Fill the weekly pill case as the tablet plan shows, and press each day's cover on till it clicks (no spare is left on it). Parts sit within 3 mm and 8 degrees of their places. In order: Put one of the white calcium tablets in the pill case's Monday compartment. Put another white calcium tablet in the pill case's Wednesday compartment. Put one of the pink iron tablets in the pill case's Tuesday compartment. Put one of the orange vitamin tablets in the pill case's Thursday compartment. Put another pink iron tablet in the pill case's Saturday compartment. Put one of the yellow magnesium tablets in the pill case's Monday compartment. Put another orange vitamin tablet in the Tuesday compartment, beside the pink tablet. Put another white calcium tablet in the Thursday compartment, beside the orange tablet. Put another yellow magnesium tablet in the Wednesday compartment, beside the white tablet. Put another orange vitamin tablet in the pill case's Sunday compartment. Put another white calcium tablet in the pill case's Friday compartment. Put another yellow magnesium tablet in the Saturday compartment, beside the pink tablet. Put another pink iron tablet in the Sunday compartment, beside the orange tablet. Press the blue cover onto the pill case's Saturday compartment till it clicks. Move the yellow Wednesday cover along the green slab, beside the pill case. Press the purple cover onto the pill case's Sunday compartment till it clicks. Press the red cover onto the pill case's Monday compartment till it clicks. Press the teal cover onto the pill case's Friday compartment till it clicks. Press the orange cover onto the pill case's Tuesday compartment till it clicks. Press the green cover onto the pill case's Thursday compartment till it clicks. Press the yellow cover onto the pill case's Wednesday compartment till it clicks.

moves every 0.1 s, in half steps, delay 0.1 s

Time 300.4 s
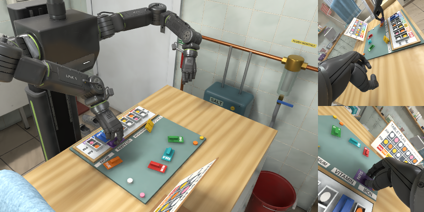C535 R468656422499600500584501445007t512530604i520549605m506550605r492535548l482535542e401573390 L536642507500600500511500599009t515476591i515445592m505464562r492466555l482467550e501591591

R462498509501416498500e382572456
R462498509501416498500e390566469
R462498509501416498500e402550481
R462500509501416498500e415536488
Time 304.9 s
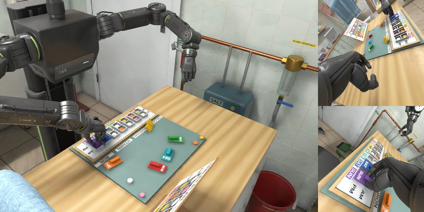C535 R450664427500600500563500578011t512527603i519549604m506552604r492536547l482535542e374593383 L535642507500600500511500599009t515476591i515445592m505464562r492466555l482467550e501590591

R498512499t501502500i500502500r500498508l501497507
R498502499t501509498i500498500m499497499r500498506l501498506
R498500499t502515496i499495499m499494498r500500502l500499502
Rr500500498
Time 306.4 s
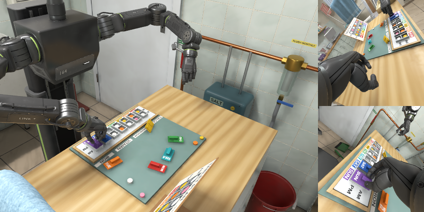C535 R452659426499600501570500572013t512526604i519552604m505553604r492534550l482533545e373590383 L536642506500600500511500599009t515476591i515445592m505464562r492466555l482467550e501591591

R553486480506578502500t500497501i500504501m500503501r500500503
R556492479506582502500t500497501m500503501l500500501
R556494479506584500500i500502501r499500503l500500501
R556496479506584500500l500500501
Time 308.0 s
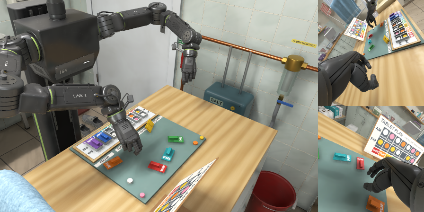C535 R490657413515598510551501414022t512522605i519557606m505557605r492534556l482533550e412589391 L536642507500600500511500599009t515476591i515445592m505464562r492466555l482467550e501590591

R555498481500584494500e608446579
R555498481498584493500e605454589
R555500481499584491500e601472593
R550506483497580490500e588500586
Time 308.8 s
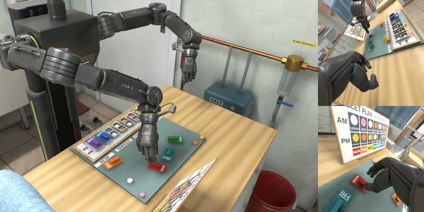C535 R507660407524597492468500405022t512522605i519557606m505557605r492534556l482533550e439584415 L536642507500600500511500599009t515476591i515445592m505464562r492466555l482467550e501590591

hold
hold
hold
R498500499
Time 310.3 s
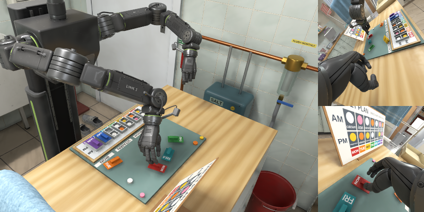C535 R507661407524597491464500407022t512522605i519557606m505557605r492534556l482533550e440585416 L536642507500600500511500599009t515476591i515445592m505464562r492466555l482467550e501590591

R498534499
R496534499
R496526499
R496516500
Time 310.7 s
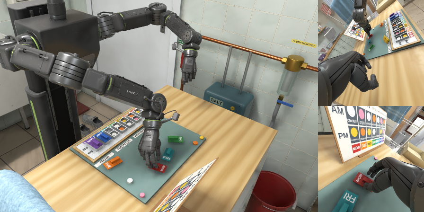C535 R507666406524597491464500407022t512522605i519557606m505557605r492534556l482533550e440588416 L536642507500600500511500599009t515476591i515445592m505464562r492466555l482467550e501590591

hold
R497502501
hold
hold
hold
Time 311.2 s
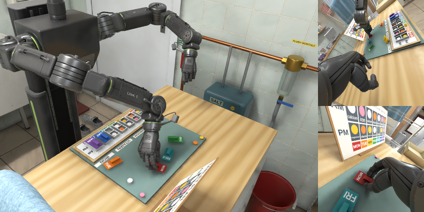C535 R507668407524597491464500407022t512522605i519557606m505557605r492534556l482533550e441589416 L536642507500600500511500599009t515476591i515445592m505464562r492466555l482467550e501590591

Rt500506500i500494500m500496500
R498498499500498500500
Ri500494500m500495500
Rt500505500i500494500m500495500
Rt500505500i500494500m500495500
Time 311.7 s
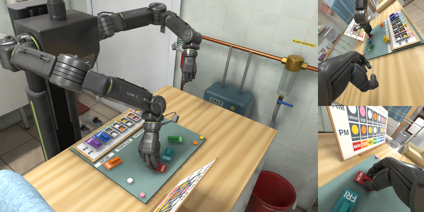C535 R507668407524597491465500406010t512527605i520550606m505551605r492534556l482533550e441589416 L536642507500600500511500599009t515476591i515445592m505464562r492466555l482467550e501590591

Rt501500500i500498499m500495500
Rt501505498i500496498m500499499
Rt502513495i499493497m500496497r500500498l500500498
Rt502520493i498491497m500494497
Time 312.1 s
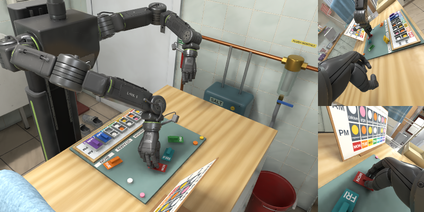C535 R507668407524597491465500406008t512528605i520548605m505550605r492534555l482533550e441589416 L536642507500600500511500599009t515476591i515445592m505464562r492466555l482467550e501590591

R496494499t502519493i498490497m499493497r500500497
R496472499i498490496l501500498
R495446502500496500500m499492496r500500498
R493436519500478500500r500500498l501500498e481446488
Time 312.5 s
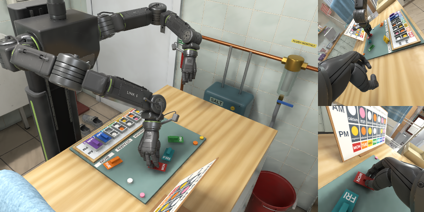C535 R507664407524597491466500406007t512529604i520548606m505550605r492534552l483533547e440587415 L536642507500600500511500599009t515476591i515445592m505464562r492466555l482467550e501590591

R488440536500456500500e471438480
R483458554500436500500r500500498l500500498e465440475
R480474563500424500500e463450473
R479488569502420501500r500500498l500500498e460472465
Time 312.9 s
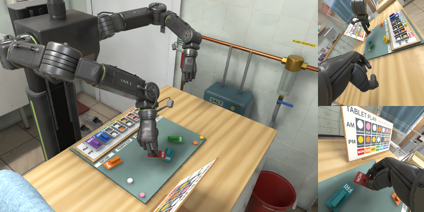C535 R505656414526596498495499400007t512529604i520548605m505550605r492533550l482533545e435577412 L536642507500600500511500599009t515476591i515445592m505464562r492466555l482467550e501590591

R478494571502418501500e462492461
R480498572502418501500e462498461
R480498572502416501500t503518493r500501499l500501499e467494470
R480498572500416500500e471492476
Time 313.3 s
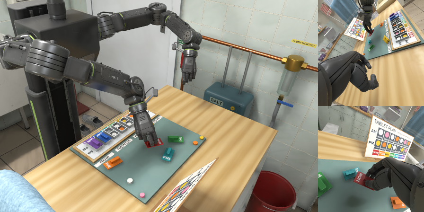C535 R502656426524597510540500408007t512529604i520548605m505550605r492534549l482534544e429575406 L536642507500600500511500599009t515476591i515445592m505464562r492466555l482467550e501590591

R480498572500416500500e472490478
R480498572500418500500e477492482
R480500572502418501500r500501499l500501499e480494486
R482500573502418501500e485492490
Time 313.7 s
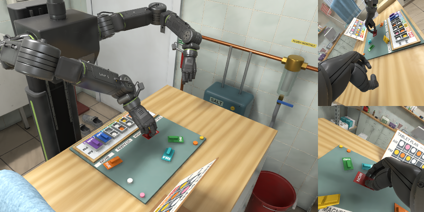C535 R499656438516597519577500436007t512529604i520548605m505550605r492534548l482535543e425574403 L536642507500600500511500599009t515476591i515445592m505464562r492466555l482467550e501590591

R483500571503416499500e491490496
R482498573503416499500e498482506
R482498573502416501500i498490496r499501499
R484498573502416501500e521462539
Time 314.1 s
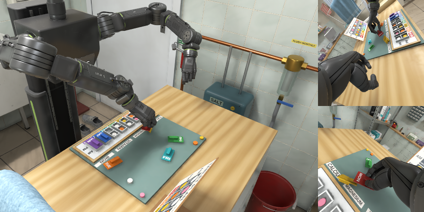C535 R496656450505597525598500478007t512529604i520548605m505550605r492535547l482535542e424571404 L536642507500600500511500599009t515476591i515445592m505464562r492466555l482467550e501590591

R484498573502418501500e535446563
R486498574503418499500e547436587
R484498573501418498500e554436607
R484498573500418500500e554450609
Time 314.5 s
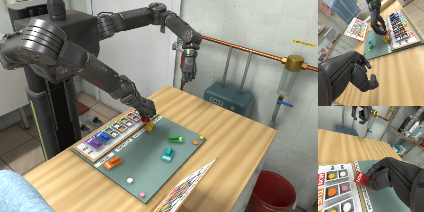C535 R494656463493597525597500525007t512529604i520548605m505550605r491536547l482535542e430562415 L536642507500600500511500599009t515476591i515445592m505464562r492466555l482467550e501590591

R484498573500418500500e549474594
R482504573502418501500e546502574
R479514569501420503500e543526549
R482526555500434500500e537542525
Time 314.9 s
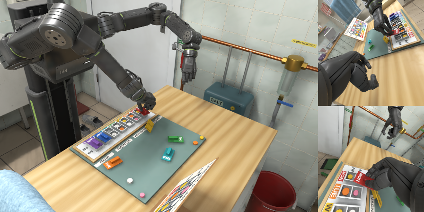C535 R491657475483597520576500566007t512529604i520548605m505550605r491536547l482535542e438560428 L536642507500600500511500599009t515476591i515445592m505464562r492466555l482467550e501590591

R486532540500452500500e531548510
R491526522
hold
R497506503
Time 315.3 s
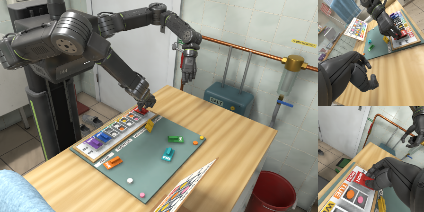C535 R490661480479597516560500580007t512529604i520548605m505550605r491536547l482535542e441565430 L536642507500600500511500599009t515476591i515445592m505464562r492466555l482467550e501590591

Rt504518493i497489496
hold
hold
R498498499
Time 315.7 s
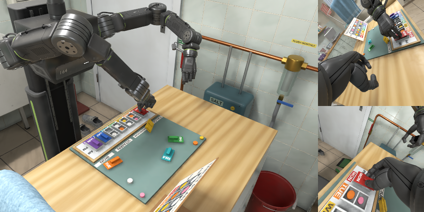C535 R490661480479597516560500580007t512530604i519548606m505550605r491536547l482535542e441566429 L536642507500600500511500599009t515476591i515445592m505464562r492466555l482467550e501590591

hold
hold
R494500498505506498500
R492500499508512497500e488520459
R492500499508512497500e487522456
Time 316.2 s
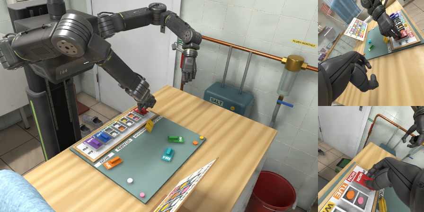C535 R490661480480597517561499579007t513530604i519549606m505550605r491536547l482535542e441567427 L536642507500600500511500599009t515476591i515445592m505464562r492466555l482467550e501590591

R496502500
R497504501
R497508501501500498500
hold
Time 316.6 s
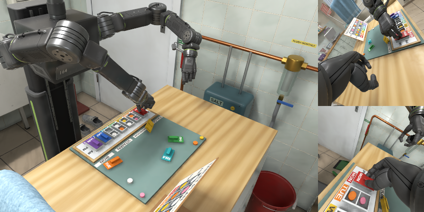C535 R489662480482596520565496576007t513530604i519549606m505550605r491536547l482535542e440569423 L536642507500600500511500599009t515476591i515445592m505464562r492466555l482467550e501590591

hold
hold
hold
Rt502517494
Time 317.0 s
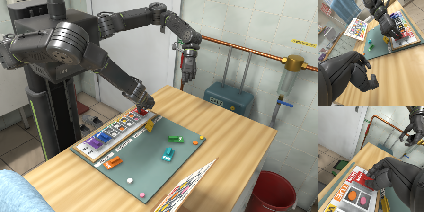C535 R489663480482596520564496576007t512530604i519549606m505550605r491536547l482535542e440570423 L536642507500600500511500599009t515476591i515445592m505464562r492466555l482467550e501590591

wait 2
R498502499t501509497i499494498m500496498
Rt501500500i500501500m500500501
R498506499t500499500m500501500
R496510499t500499500i500502500m500502500
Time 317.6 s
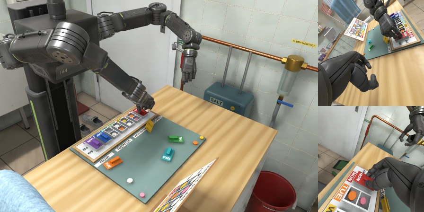C535 R489663480483596520564496576009t513528605i519550606m505550605r491536547l482535542e440570423 L536642507500600500511500599009t515476591i515445592m505464562r492466555l482467550e501590591

R496516499t500498500i500502500m500503500e503520493
R496518499i500502500e504524491
R497522501t500497500m500503501e506528491
R498524499t500496500m500503501e505524493
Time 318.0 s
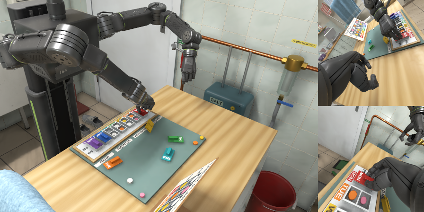C535 R489663480483596520564495576011t513528604i519552606m505551604r491536547l482535542e440571422 L535642507500600500511500599009t515476591i515445592m505464562r492466555l482467550e501590591

Rm499504502e505524493
R498520499t500495501
R501500498t499494502i500501500m499506503
R501500498t500493502
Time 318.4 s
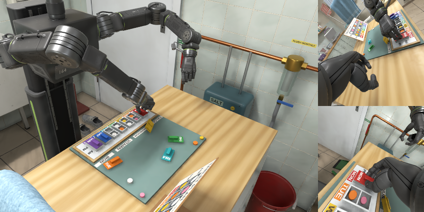C535 R489664480483596520564496577011t513528603i519552606m505552603r491536547l482535542e440572422 L535642507500600500511500599009t515476591i515445592m505464562r492466555l482467550e501590591

Rm499507504
Rt499493502m499507504
Rt498493502m499508504
hold
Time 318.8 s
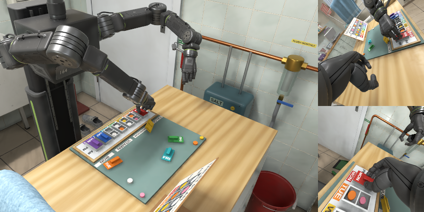C535 R490663480483596520564496576018t513523605i519553606m504553604r491536547l482535542e440572422 L536642507500600500511500599009t515476591i515445592m505464562r492466555l482467550e501590591

Rt499499500m500508503 Lt500503504i499495506m500500506
Rt500504499 Lt500514512i500483513m499496522
Rm500509503 Lt501525513i502473512m499470539
Rm500509503 Lt498529508i503476506m500450535
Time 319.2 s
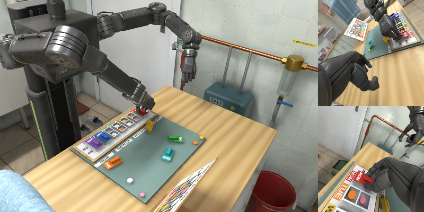C535 R490663479483596520564495576017t512523605i519553606m504553604r491536547l482535542e440572421 L536642507500600500511500599034t515489602i514427605m504459586r492466555l482467550e501590591

Li504484500m501453519
Rt500501500m501509503 Lt498511499i504493499m501475503
Lm501489499
Rm501510504 Lm500496500
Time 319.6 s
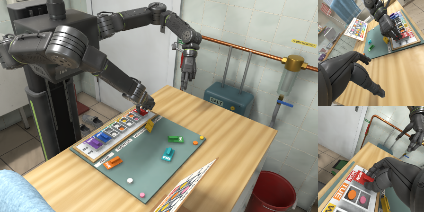C535 R490663479483596520564495576016t513524604i519553606m505553604r491536547l482535542e440572421 L536642507500600500511500599081t513510603i519411604m505413605r492466555l482467550e501590591

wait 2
Rm500510504
Rt500497500i500505500m500514503r500500501l500500501 Lt500492501i500506501m500503500
R497504503500498500500m500515503r500499503l501498502 Lt500487501i500511501m500509500
R497498501i500503499m501516503r500498506l500499504 Lt500485501i500514501m500512500
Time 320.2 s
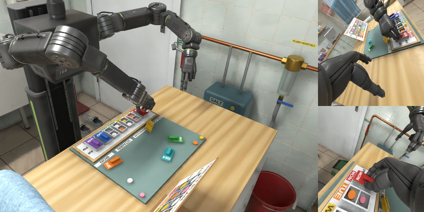C535 R490663479483596520564495576021t513523605i519557606m505557605r491535548l482535543e440572421 L536642507500600500511500599075t513503604i520417605m505414605r492466555l482467550e501590591

R499474502m501514503r500500504l500498505 Lt499487500i500512500m500512500
R497444501m501507502r500500502l500499504e485464500 Lt499487500i500511500m500512500
R496406499m500492499r500500502l501499503e470442495 Lt500486500i500511500m500512500
R488390487m499488498e455434484 Lt500487500i500512500m500512500
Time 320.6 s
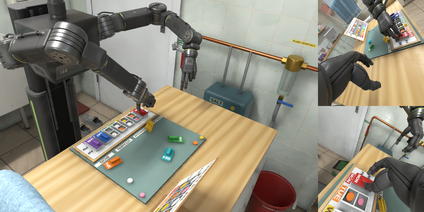C535 R490656480483596520564495577028t512522604i519557605m506567607r491535552l482533548e437567421 L536642507500600500511500599043t512487605i520432606m505430605r492466555l482467550e501590591

R473402455496504499500e436442460 Lt500496500i500511500m500512500
R457432418495510496500r500500502l500500501e420458436 L496500494500498500500t500497500i500506500m500505500
R444464392493514495500e409474421 L492504471500488500500t500498500i500503500m500505500
R436484378493516495500 L486508443500474500500t500495499i500503499m500503499l501500500
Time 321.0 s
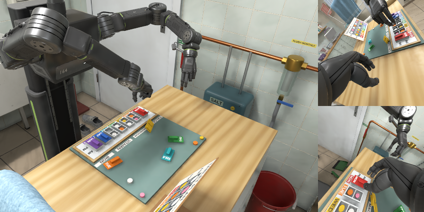C535 R485643469485597518567496574023t512521604i519557605m505558606r491534555l482533550e425558413 L536643506500600500509500600027t513480605i520442606m505440605r492466555l482467550e501590591

R433494375493516495500 L478514409500460500500t502481494i499510497m500510496r500500498l501499499
R431498374493516495500 L471518388500448500500t501495499i500503499m500503499r500501500l501500500
R431500374493516495500 L468520374500442500500t501487496i499506498m500506498r500500498l500500499
R431502374493516497500e395498450 L467520366498440499500t499510503i501494502m500496503r500500501l500500501e550472391
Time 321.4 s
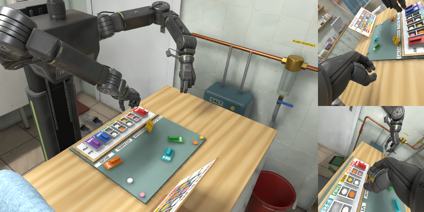C535 R475642449490598516573496568023t512521604i519557605m505558606r491534555l482533550e409556402 L532646490500600501484499599009t514469602i519449604m505447603r492466555l482467549e507586581

R431502374491516496500e388516445 L466522362496438499500m500496502
R431500374491516496500e377536441 L464522361496438499500
R431500374491516496500e370552442 L464522361496438499500i500498500
R432502372491516496500e371562451 L466520362497438497500
